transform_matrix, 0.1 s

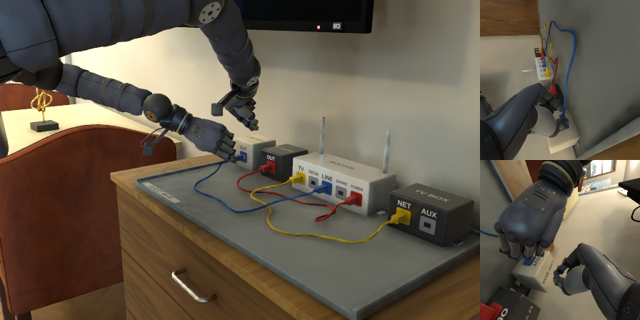R 732 45 978, 64 1 -77, -1 100 0, 0, tips 14 39 123, 19 49 125, 7 44 68, -10 41 61, -21 40 55. L 667 57 899, 79 -1 -61, 1 100 0, 6, tips 15 -32 124, 16 -61 125, 6 -44 72, -10 -40 63, -22 -40 57. Base. Camera -27 -876 1247, 59 75 -29, 79 -61 0
right matrix: -0.770 -0.009 0.638 0.732 -0.007 1.000 0.007 0.045 -0.638 0.001 -0.770 0.978; gripper: 0.000; thumb: 0.014 0.039 0.123; index: 0.019 0.049 0.125; middle: 0.007 0.044 0.068; ring: -0.010 0.041 0.061; little: -0.021 0.040 0.055
left matrix: -0.615 0.011 0.789 0.667 0.005 1.000 -0.010 0.057 -0.789 -0.003 -0.615 0.899; gripper: 0.006; thumb: 0.015 -0.032 0.124; index: 0.016 -0.061 0.125; middle: 0.006 -0.044 0.072; ring: -0.010 -0.040 0.063; little: -0.022 -0.040 0.057
base: 0.000 0.000 0.000

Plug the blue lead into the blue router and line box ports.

right matrix: -0.770 -0.009 0.638 0.731 -0.007 1.000 0.006 0.045 -0.638 0.001 -0.770 0.978; thumb: 0.014 0.042 0.122; index: 0.018 0.052 0.125; ring: -0.010 0.041 0.060; little: -0.022 0.040 0.056
left matrix: -0.615 0.011 0.788 0.667 0.005 1.000 -0.010 0.057 -0.788 -0.002 -0.615 0.900; gripper: 0.008; thumb: 0.015 -0.031 0.124; index: 0.016 -0.062 0.126; middle: 0.006 -0.044 0.074; ring: -0.010 -0.039 0.065; little: -0.021 -0.040 0.059
